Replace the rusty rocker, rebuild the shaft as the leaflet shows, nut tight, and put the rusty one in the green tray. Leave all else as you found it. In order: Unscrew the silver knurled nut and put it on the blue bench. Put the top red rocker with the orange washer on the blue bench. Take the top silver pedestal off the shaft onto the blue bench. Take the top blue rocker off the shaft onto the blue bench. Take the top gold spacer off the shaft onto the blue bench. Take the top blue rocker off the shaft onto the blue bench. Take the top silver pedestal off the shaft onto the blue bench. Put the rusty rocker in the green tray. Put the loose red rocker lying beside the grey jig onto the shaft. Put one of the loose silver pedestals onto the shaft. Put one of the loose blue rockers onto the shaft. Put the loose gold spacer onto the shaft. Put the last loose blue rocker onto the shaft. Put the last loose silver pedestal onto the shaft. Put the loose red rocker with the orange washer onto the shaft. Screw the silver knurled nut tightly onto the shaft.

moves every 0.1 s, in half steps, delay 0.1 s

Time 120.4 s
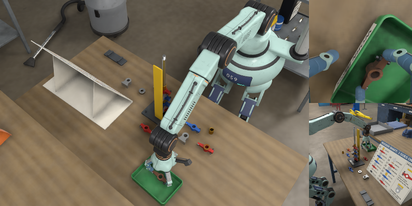C554 R502784381500600500433500426079t500453647i542524646m458524647e548684444

hold
Rm525497495
R500504500i476496495
hold
Rt500494500i481500497m520500497
R503504503t500487500i488504499m513504499
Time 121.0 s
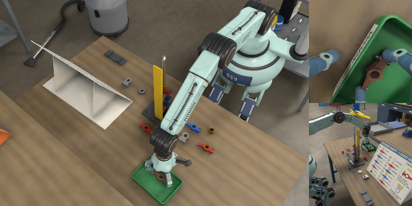C554 R502785381500600499433499426079t500453647i542523646m458524646e548684444

R505504504i489505499m512505499
R507502505i491505500m510505500
R504502506i493504500m508504500
R503502503i494503500m506503500
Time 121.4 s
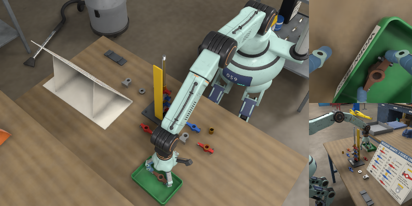C554 R503785382500600499433499426091t500441647i543529646m457529646e548683444

Ri495503500m505503500
Ri496502500m504503500
Ri498502500m503503500
Ri499502500m500500501
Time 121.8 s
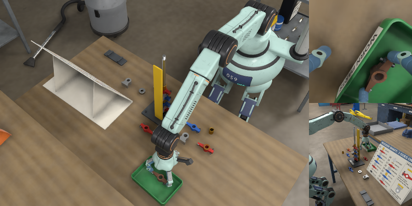C554 R503785382500600499433499426095t500440647i543532647m457532647e548682445

R500502500i500502500m499499500
Ri501501500m497498500
Ri502500500m496498500
Ri503499500m496498500
